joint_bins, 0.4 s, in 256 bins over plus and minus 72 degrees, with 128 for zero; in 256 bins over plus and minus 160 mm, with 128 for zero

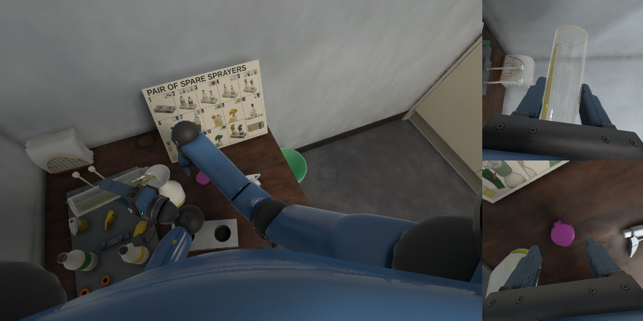R joints -40 25 78 -1 -103 -142, 468 106 87, 1 -1 -100, 2 -100 1, 70. L joints -31 -25 119 -97 -96 -16, 346 314 256, 41 90 11, 12 -18 98, 52. Torso joints 683. Base. Camera 95 -6 830, 47 -5 -88, -10 -100 0

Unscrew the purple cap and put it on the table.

128 128 128 128 128 128 190 127 129 125 120 129 118 115 128 128 128 128
